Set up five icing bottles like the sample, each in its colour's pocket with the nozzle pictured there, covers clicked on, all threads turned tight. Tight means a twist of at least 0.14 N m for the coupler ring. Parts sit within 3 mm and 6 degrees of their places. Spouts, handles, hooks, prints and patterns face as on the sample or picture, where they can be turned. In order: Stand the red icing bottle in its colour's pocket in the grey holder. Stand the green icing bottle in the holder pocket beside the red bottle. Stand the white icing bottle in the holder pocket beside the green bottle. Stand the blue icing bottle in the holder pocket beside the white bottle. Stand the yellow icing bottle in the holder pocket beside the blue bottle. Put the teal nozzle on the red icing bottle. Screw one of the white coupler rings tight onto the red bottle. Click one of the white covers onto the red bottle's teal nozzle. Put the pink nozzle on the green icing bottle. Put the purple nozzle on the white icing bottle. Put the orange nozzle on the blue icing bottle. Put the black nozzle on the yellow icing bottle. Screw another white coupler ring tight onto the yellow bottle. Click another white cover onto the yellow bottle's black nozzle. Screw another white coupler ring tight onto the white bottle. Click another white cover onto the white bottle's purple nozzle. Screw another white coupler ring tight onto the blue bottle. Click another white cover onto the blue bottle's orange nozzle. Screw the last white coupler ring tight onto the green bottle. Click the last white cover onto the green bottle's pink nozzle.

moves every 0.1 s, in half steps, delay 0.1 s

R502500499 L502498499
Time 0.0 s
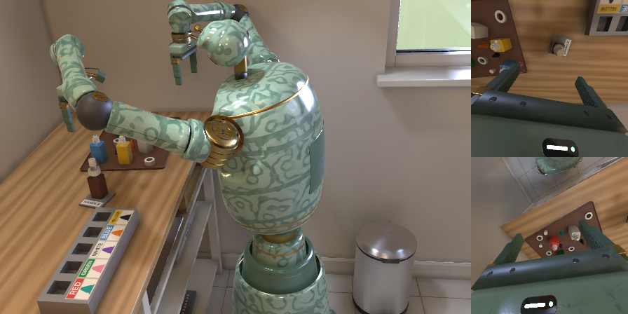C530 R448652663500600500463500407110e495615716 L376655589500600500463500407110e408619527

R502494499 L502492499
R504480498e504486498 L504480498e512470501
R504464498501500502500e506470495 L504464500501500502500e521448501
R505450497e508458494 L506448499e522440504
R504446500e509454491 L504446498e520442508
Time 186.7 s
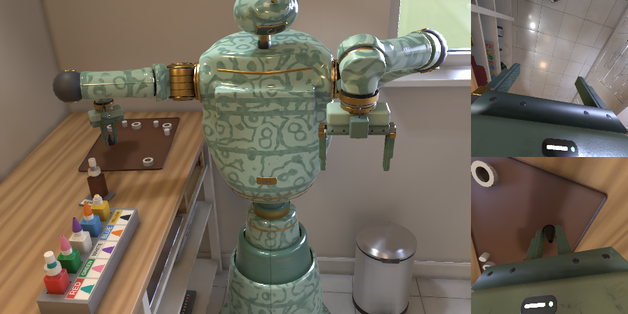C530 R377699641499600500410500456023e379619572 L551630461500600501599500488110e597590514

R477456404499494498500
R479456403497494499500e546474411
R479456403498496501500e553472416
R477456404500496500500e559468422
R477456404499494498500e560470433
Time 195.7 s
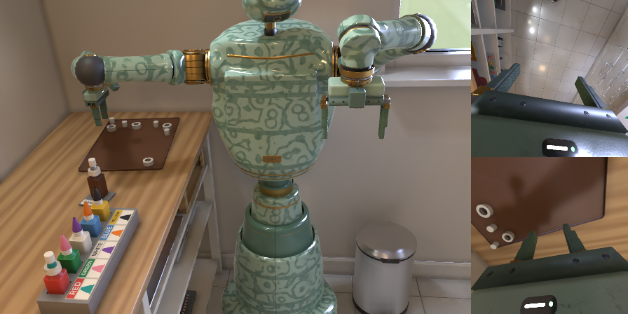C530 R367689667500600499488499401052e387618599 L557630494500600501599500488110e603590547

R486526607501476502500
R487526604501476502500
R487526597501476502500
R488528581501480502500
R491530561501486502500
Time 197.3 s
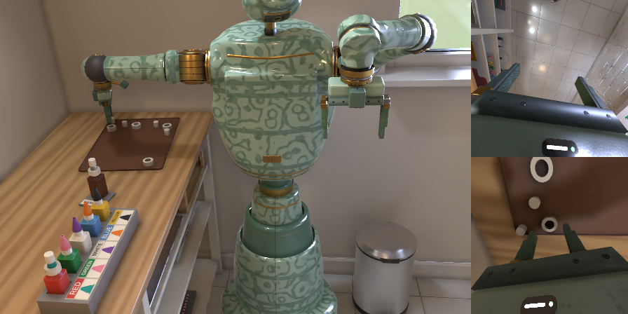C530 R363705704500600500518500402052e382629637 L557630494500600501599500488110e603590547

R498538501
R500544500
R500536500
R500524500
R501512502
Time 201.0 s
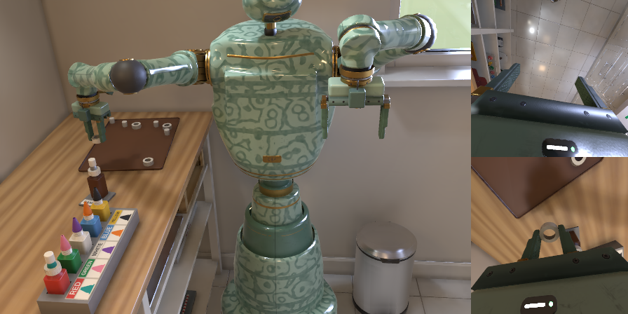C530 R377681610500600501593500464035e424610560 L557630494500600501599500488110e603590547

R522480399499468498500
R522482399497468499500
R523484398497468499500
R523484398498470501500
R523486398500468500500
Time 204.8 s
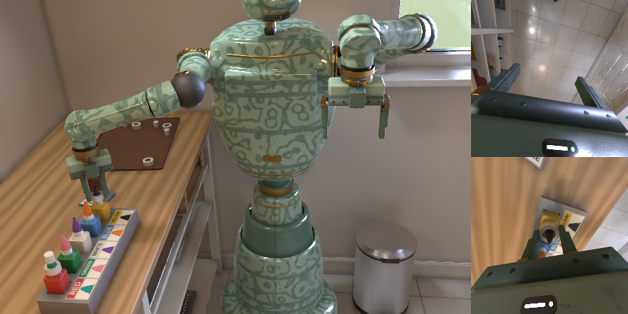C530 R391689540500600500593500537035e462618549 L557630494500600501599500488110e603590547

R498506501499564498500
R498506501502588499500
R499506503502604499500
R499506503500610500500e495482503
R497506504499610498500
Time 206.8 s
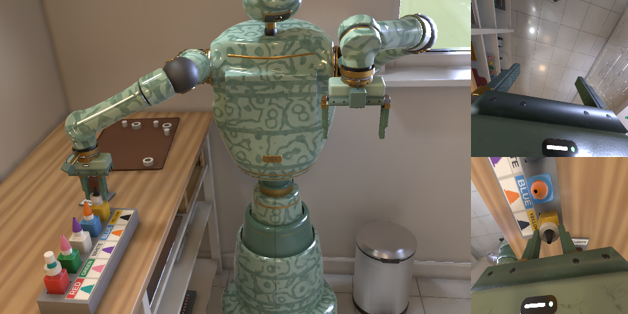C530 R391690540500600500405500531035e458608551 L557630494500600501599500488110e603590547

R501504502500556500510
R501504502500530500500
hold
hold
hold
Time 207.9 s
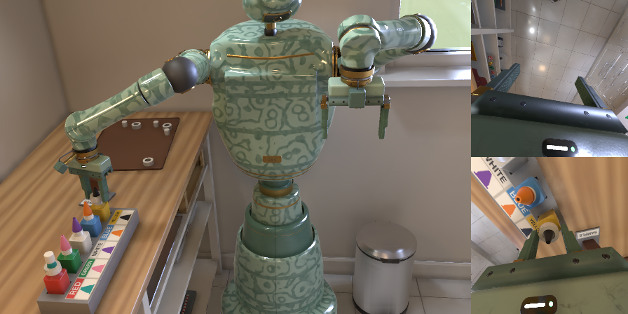C530 R391690540500600500405500531045e458608551 L557630494500600501599500488110e603590547

R498498501499392503500
R500500500498390501500
R498500501500390500500e497502499
R500500500500390500500
R500498500500390500500
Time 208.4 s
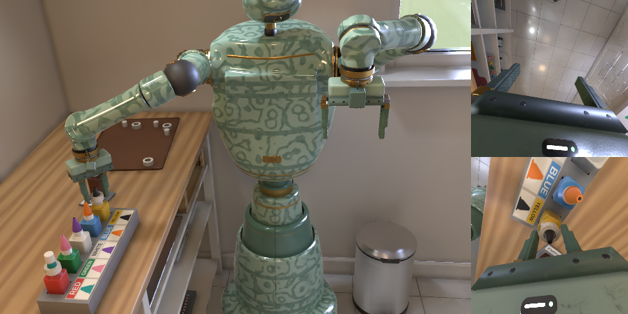C530 R391690540500600500424500435045e458610551 L557630494500600501599500488110e603590547

R500498500501390502500
R500500500498390501500
R501500502500390500500e502504499
R501500502500390500500
R500498500498390501500
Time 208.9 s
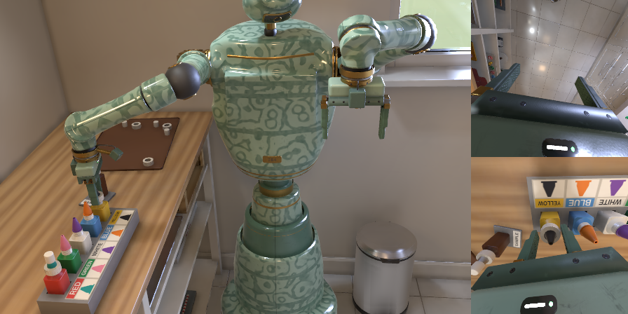C530 R391690540500600500517500402045e459612550 L557630494500600501599500488110e603591547

R500500500498390501500
R500500500501390502500
R501500502501390502500
R503498501500392500500e506508499
R501500502498392501500
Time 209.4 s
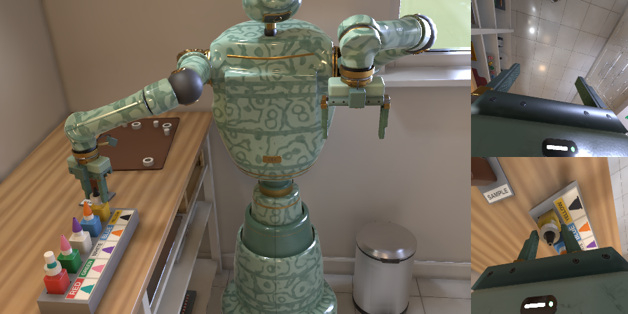C530 R391690540500600500594500465045e461615549 L557630494500600501599500488110e603590547

R501500502498390501500
R501500502501390502500e504512498
R500500500501390502500
R501500502500390500500
R499498503498390501500
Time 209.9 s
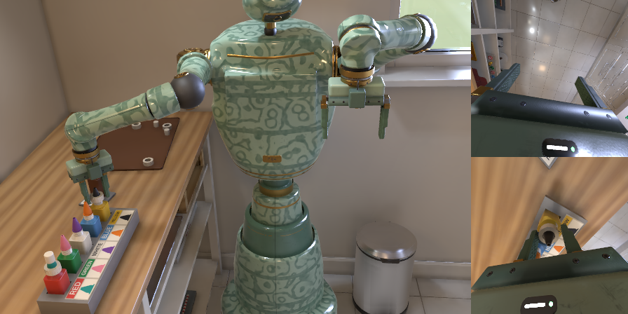C530 R391691540500600500578500563045e462618549 L557630494500600501599500488110e603590547

R499498503498390501500
R500500500498394501500
R500500500500414500500e502510499
R501500502500438500500
R501500502498468501500
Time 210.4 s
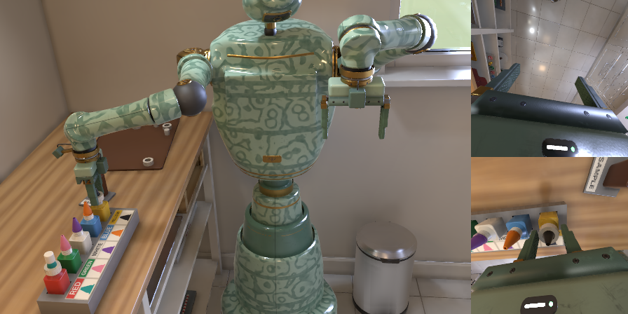C530 R391690540500600500497500600045e462623548 L557630494500600501599500488110e603590547

hold
hold
R498498501500500500485
hold
hold
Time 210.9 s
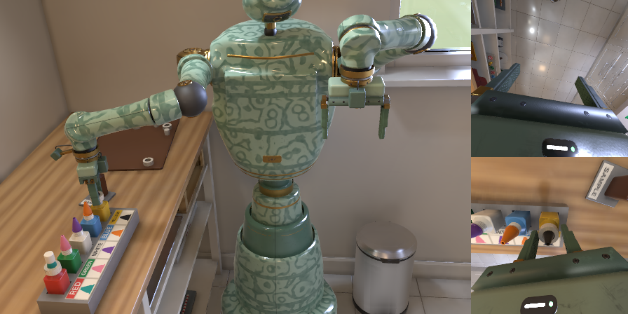C530 R391690540500600500488500599045e462624548 L557630494500600501599500488110e603590547

hold
hold
R501500502
R501500502500506500500
R501500502500536500500
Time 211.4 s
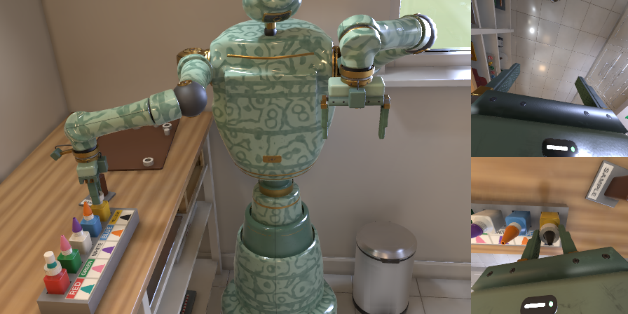C530 R391690540500600500488500599035e463624548 L557630494500600501599500488110e603590547

R501500502502568499500
R500500500502590499500
R500500500500602500500
R501500502499610498500
R501498502499610498500e495476503
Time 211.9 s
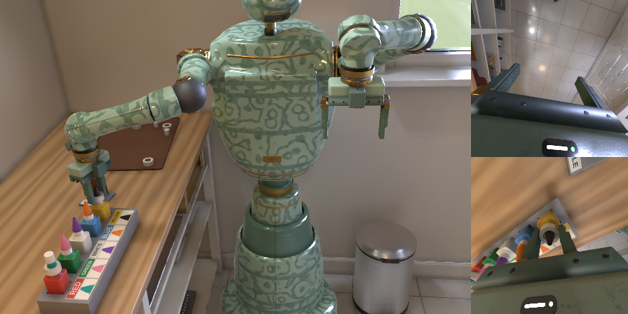C530 R391691540500600500567500574035e462620549 L557630494500600501599500488110e603590547

R500500500500610500500
R501500502502610499500
R499498503499610498500
R499498503499610498500
R499498503501608497500
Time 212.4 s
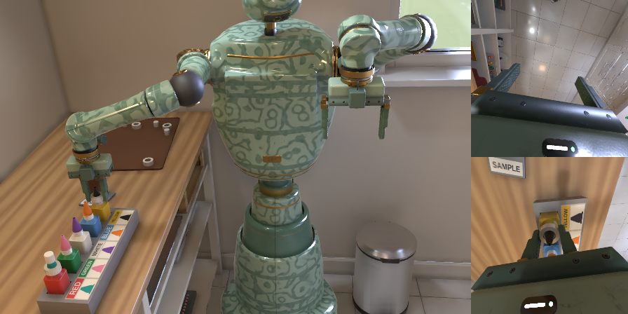C530 R391691540500600500599500490035e461617549 L557630494500600501599500488110e603590547

R500498500501610497500e493480504
R501498502500610500500
R501498502500610500500
R501498502499610498500
R500498500499610498500
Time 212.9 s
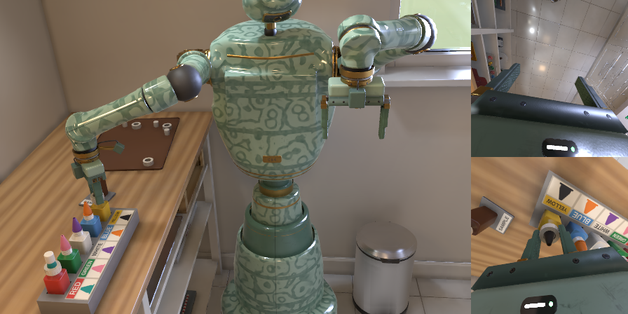C530 R391691540500600500542500409035e460613550 L557630494500600501599500488110e603590547

R500498500501610497500
R500498500499608498500
R501498502500610500500
R501498502500610500500e495486503
R500498500500610500500
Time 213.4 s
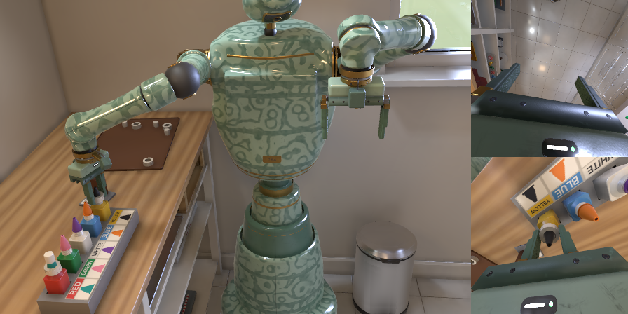C530 R391691540500600500443500418035e459611550 L557630494500600501599500488110e603590547

R500498500499610498500
R500498500499610498500
R500498500500610500500
R500498500500610500500
R500498500500606500500
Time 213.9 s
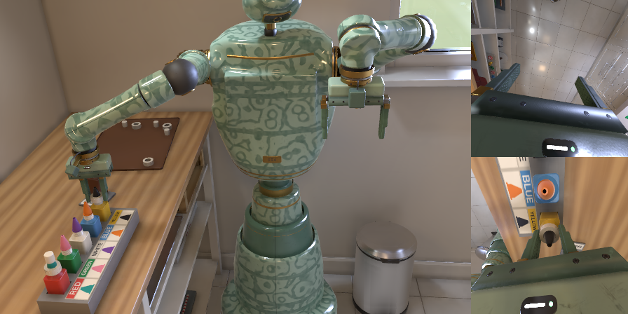C530 R391691540500600500400500507035e458609551 L557630494500600501599500488110e603591547

R500498500500586500500e497488504
R501498502498562501510
R499498503498534501509
hold
hold
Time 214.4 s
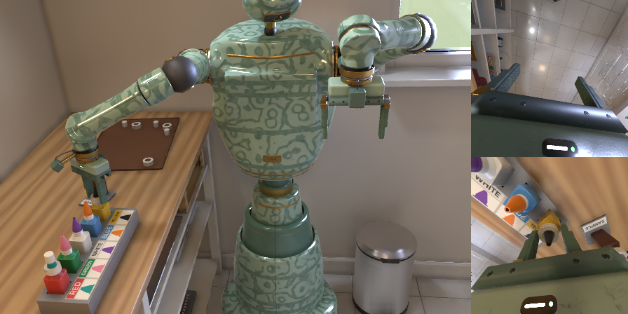C530 R391691540500600500422500562044e458608551 L557630494500600501599500488110e603590547

hold
hold
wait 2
R500500500500466500500
R500500500500430500500
R500498500500408500500
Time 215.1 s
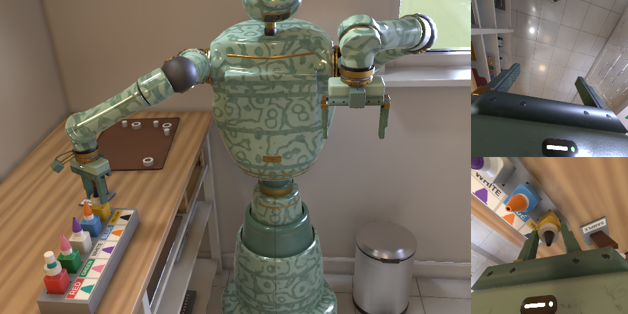C530 R391691540500600500412500547044e458608551 L557630494500600501599500488110e603590547

R501498502500396500500
R501500502498390501500
R501500502498390501500e502502499
R500498500501390502500
R500498500501390502500
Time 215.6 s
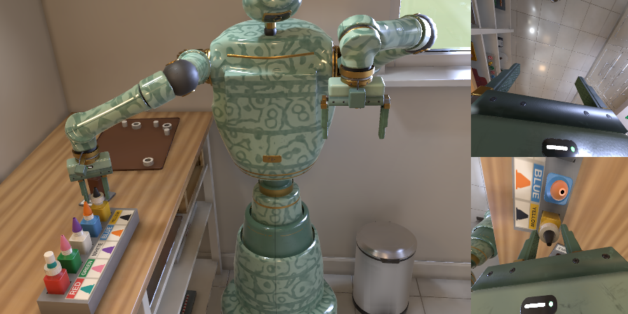C530 R391691540500600500408500461044e458610551 L557630494500600501599500488110e603590547

R501500502500390500500
R501500502500390500500e502504499
R499500503498390501500
R500498500498390501500
R500500500500390500500
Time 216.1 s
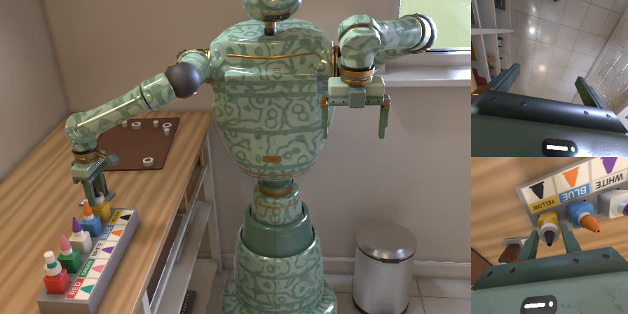C530 R391691540500600500496500400044e459612550 L557630494500600501599500488110e603590547

R501500502501390502500
R501500502501392502500e504508498
R501498502500390500500
R498498501500390500500
R498500501498390501500
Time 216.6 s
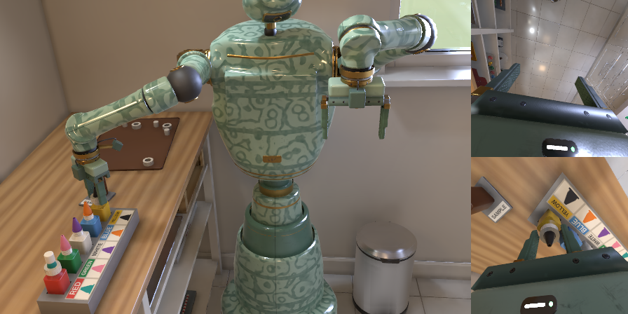C530 R391691540500600500585500447044e460615549 L557630494500600501599500488110e603590547

R501500502498390501500
R501500502501390502500e504512498
R501498502501390502500
R500498500498390501500
R501500502498392501500
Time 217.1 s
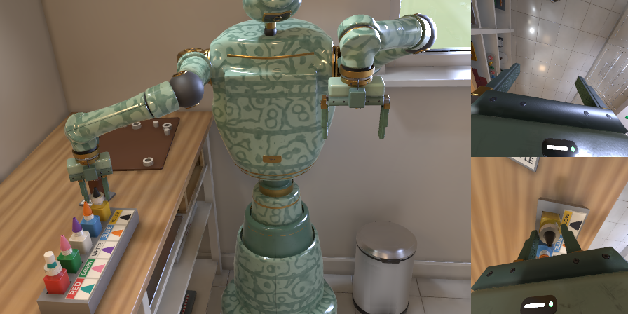C530 R391691540500600500593500536044e461618549 L557630494500600501599500488110e603590547

R501500502500392500500
R501500502501390502500e499512498
R500500500499394503500
R501500502498414501500
R501500502500438500500
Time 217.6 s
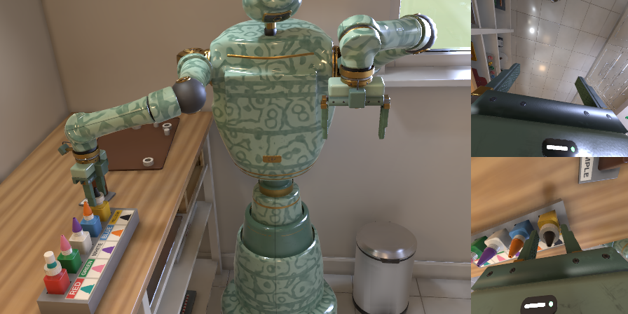C530 R391691540500600500518500598044e462622549 L557630494500600501599500488110e603590547

R498498501500466500500
hold
hold
R501500502500500500486
hold
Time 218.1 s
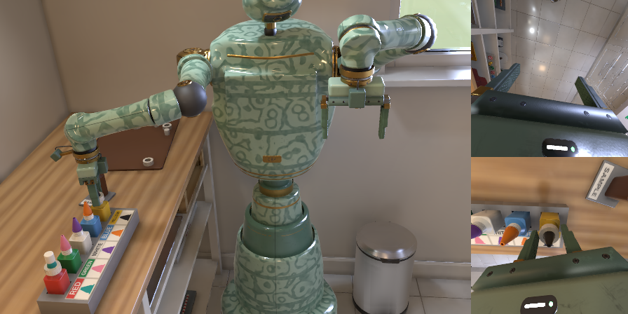C530 R391691540500600500488500599044e462624548 L557630494500600501599500488110e603590547

hold
hold
R500498500500506500500
R500498500500536500495
R501498502500568500500
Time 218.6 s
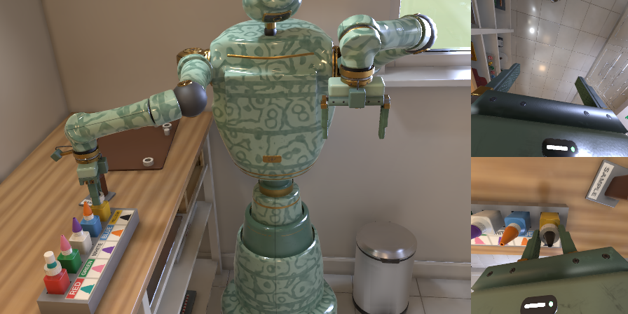C530 R391691540500600500493500600035e462623548 L557630494500600501599500488110e603590547

R501498502500590500500
R500498500499604498500
R500498500499608498500
R500498500500610500500e495476503
R500498500500610500500
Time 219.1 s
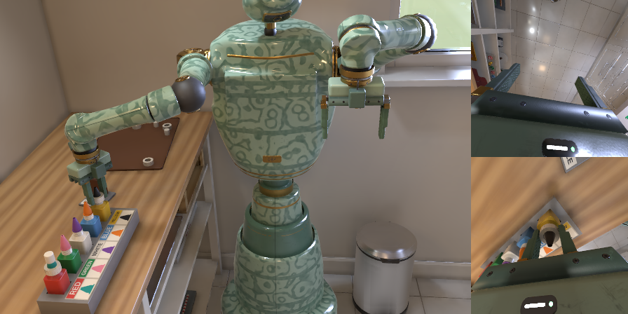C530 R391691540500600500575500567035e462619549 L557630494500600501599500488110e603590547

R500498500499610498500
R498498501499610498500
R498498501500608500500
R501498502500608500500
R501498502500610500500
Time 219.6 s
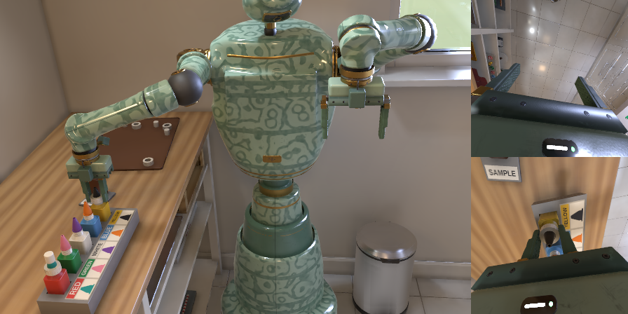C530 R391691540500600500595500470035e460615549 L557630494500600501599500488110e603590547

R499498503500610500500
R498498501499610498500e495486503
R500498500499610498500
R500498500502610499500
R501498502502610499500
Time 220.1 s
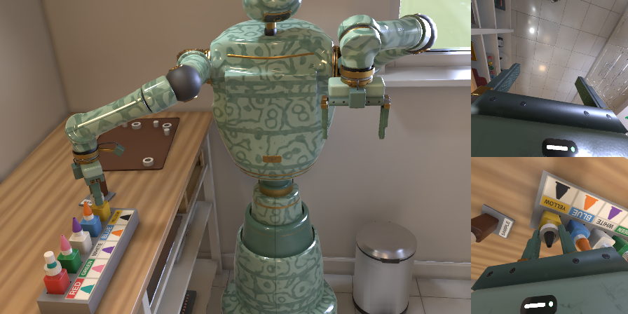C530 R391692540500600500532500405035e460613550 L557630494500600501599500488110e603590547

R501498502500610500500e495486503
R499498503499608498500
R499498503499610498500
R501498502500610500500
R500498500500610500500
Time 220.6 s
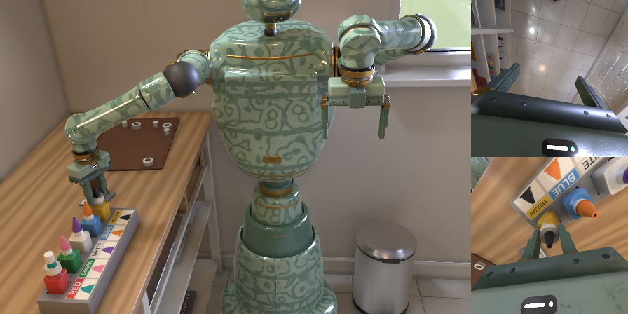C530 R391692540500600500427500431035e458610550 L557630494500600501599500488110e603591547

R500498500500610500500
R500498500500610500500e496490502
R501498502500610500500
R501498502499606498500
R501498502499586498500
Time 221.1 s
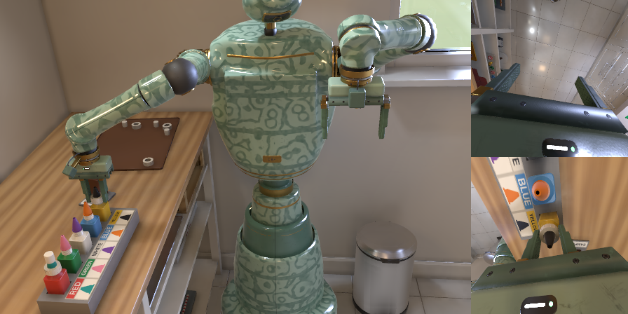C530 R391692540500600500402500518035e458609551 L557630494500600501599500488110e603590547

R500498500500562500510
R500498500500534500509
hold
hold
hold
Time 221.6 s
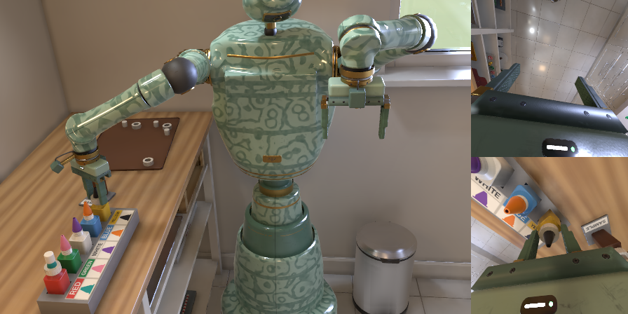C530 R391692540500600500422500562044e458608551 L557630494500600501599500488110e603590547

hold
R501500502500464500500
R501500502500426500500e503500501
R500498500500404500500
R498498501498396501500
R499500503498392501500
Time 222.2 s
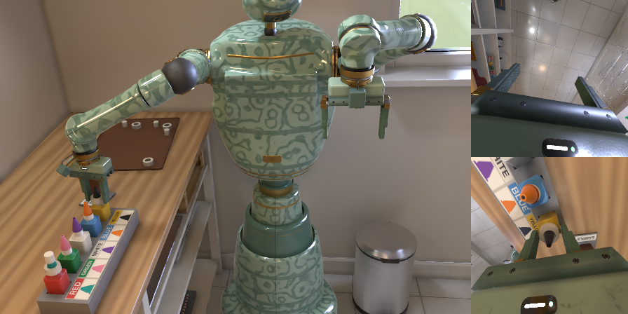C530 R391692540500600500402500521044e458609551 L557630494500600501599500488110e603590547

R501500502501390502500e502502499
R503498501501390502500
R502498499498390501500
R501500502500390500500
R499500503500390500500
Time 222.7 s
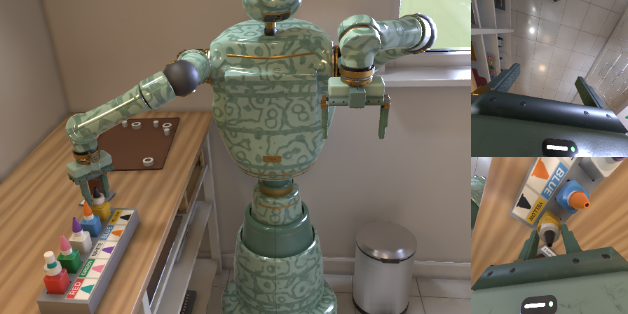C530 R391692540500600500432500427044e458610550 L557630494500600501599500488110e603590547

R500500500500390500500
R500500500498390501500e502504499
R500498500498390501500
R499498503501390502500
R499500503501390502500
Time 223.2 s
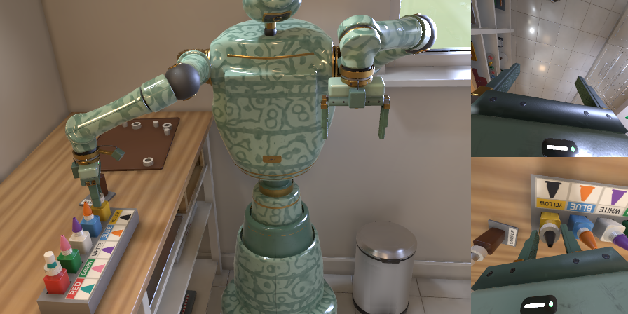C530 R391692540500600500529499404044e459612550 L557630494500600501599500488110e603590547

R501500502500390500500
R501498502500392500500e502504499
R500500500498392501500
R500500500498390501500
R501498502501390502500
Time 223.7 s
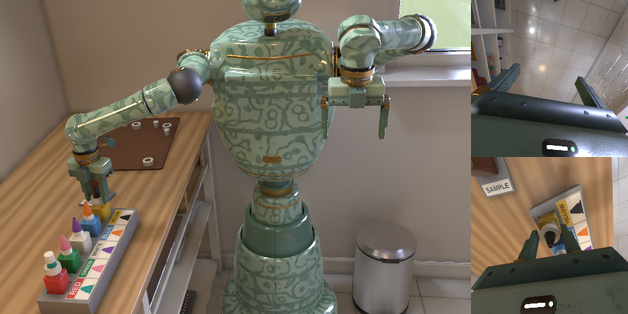C530 R391692540500600500597500476044e460615549 L557630494500600501599500488110e603591547

R501500502501390502500
R501500502500394500500
R500500500498412501500
R500498500498432501500e500502500
R499498503500462500500
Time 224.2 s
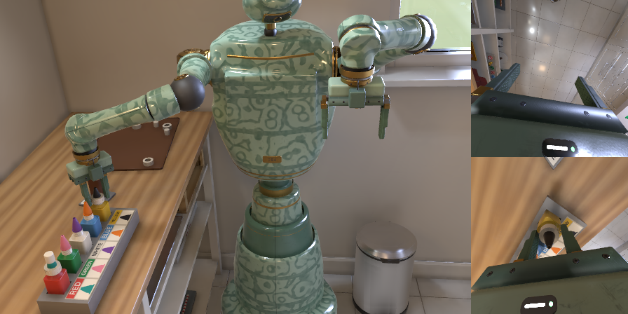C530 R391692540500600500574500567044e462620549 L557630494500600501599500488110e603591547

R499500503500488500500
hold
R500500500500500500486
hold
R501498502
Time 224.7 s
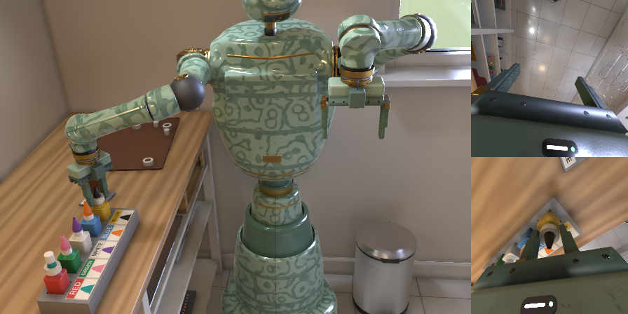C530 R391692540500600500562500579035e461620549 L557630494500600501599500488110e603590547

hold
R501498502500506500494
R501498502500532500500
R501498502500564500500
R500498500500588500500
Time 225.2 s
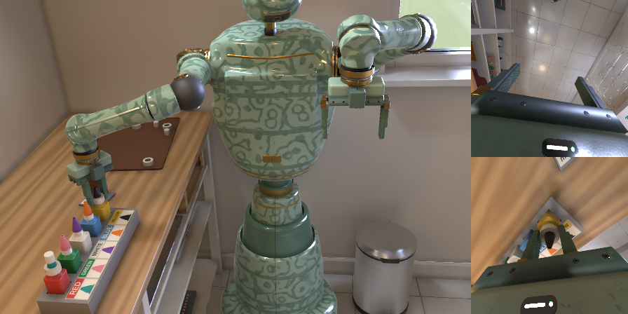C530 R391692540500600500579500561035e461619549 L557630494500600501599500488110e603590547

R500498500499602498500
R500498500499608498500
R500498500499608498500
R500498500500608500500
R500498500500610500500e490482503
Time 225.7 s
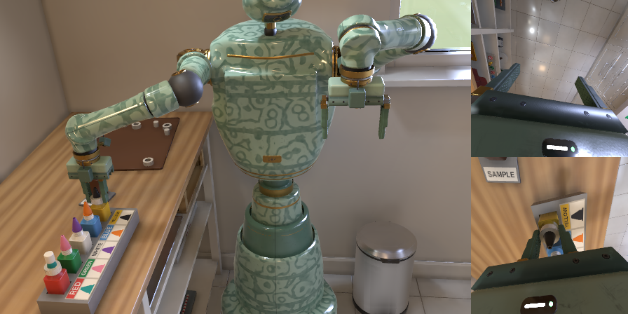C530 R391692540500600500597500476035e461617549 L557630494500600501599500488110e603590547

R500498500499608498500
R500498500499610498500
R501498502499610498500
R500498500500610500500
R500498500500610500500
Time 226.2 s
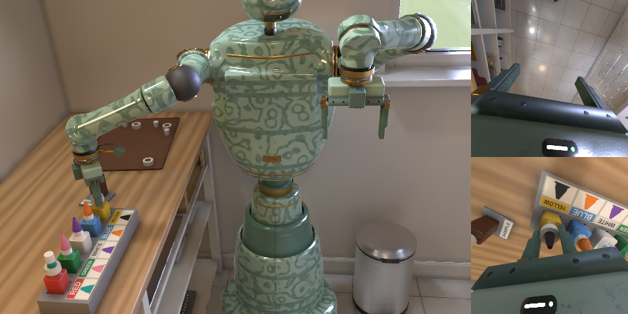C530 R391692540500600500530500404035e459613550 L557630494500600501599500488110e603590547

R499498503499608498500
R499498503499608498500
R500498500500610500500
R500498500500610500500e499488503
R500498500500610500500
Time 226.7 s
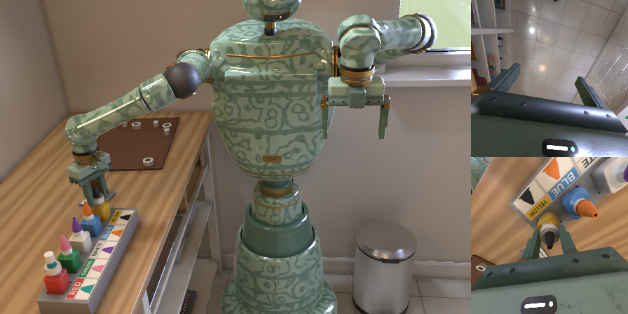C530 R391692540500600500426500433035e458611550 L557630494500600501599500488110e603590547

R500498500500610500500
R500498500500608500500
R501498502498608501500
R499498503498608501500
R498498501500586500500e496492502
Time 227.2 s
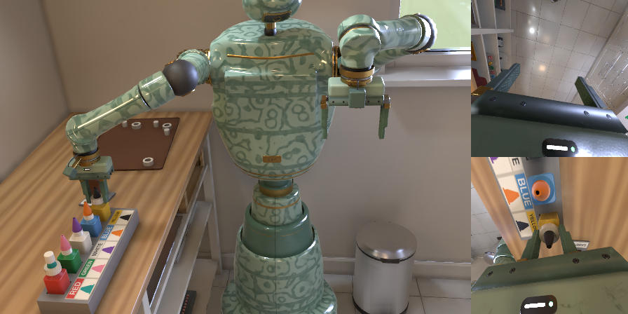C530 R391692540500600500402500517036e458610551 L557630494500600501599500488110e603590547

R498498501499556498500
R498498501500528500500
R499498503500510500500
R501498502500504500500
hold
